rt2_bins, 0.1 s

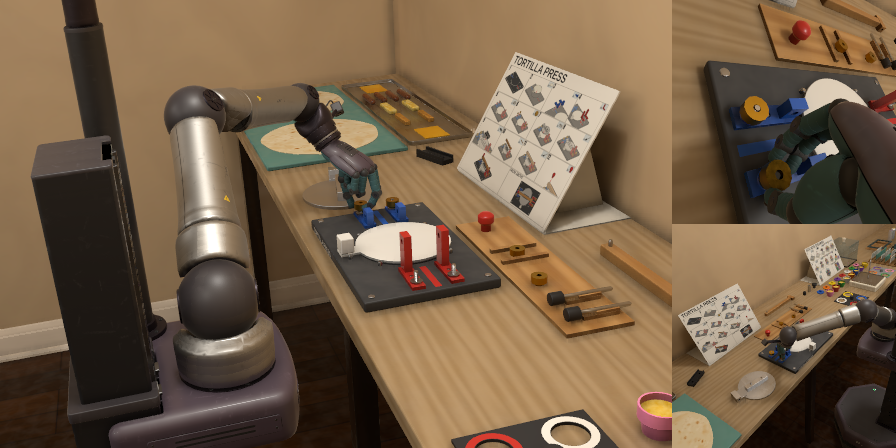R 405 486 51, 0 0 -100, 73 -68 -1, 19, tips 13 29 124, 24 64 125, 6 63 124, -10 42 57, -21 41 52. Base. Camera -16 -1067 682, 21 90 -39, 96 -26 -7

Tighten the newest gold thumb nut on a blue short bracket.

0 127 128 128 128 128 128 244 128 129 128 127 127 128 128 127 128 128 129 127 128 129 127 128 128 128
